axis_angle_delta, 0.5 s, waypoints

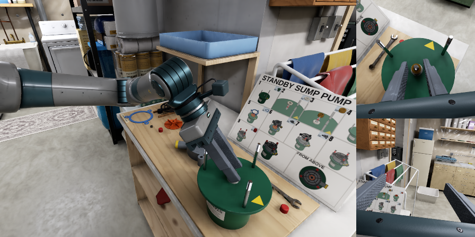R 520 -382 536, 98 19 -7, 18 -98 -3, 128. L 576 -82 161, 37 -48 -80, -79 -61 0, 34. Base. Camera 298 -293 491, 44 74 -50, 86 -52 -1

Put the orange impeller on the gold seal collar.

right position: 0.0 0.0 0.1; rotation: -0.59 -0.80 -0.04 0.1
left position: -0.9 6.8 8.3; rotation: 0.23 0.22 0.95 17.2; gripper: 4.4
base: 0.0 0.0 0.0
